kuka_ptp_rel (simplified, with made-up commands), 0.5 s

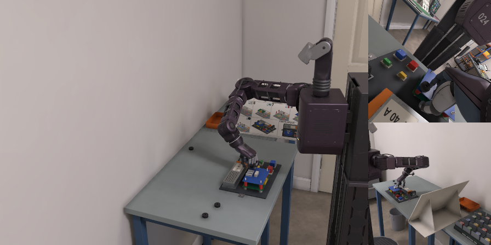R joints 89 35 -113 112 119 -71 -100, 315 -76 65, 0 0 -100, -96 27 0, 20, tips 12 18 105, 12 66 106, 5 36 62, -8 34 55, -18 34 49. Torso joints 649. Base. Camera 288 1503 992, 17 -90 -41, -98 -17 -5

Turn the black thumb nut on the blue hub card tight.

PTP_REL {A1 0.17, A2 1.99, A3 -1.35, A4 7.71, A5 -2.95, A6 3.57, A7 5.03}
GRIP(17.2)
SET_index({index_x 0.2, index_y 1.8, index_z 0.2})
SET_little({little_x 0.5, little_y -1.0, little_z 1.5})
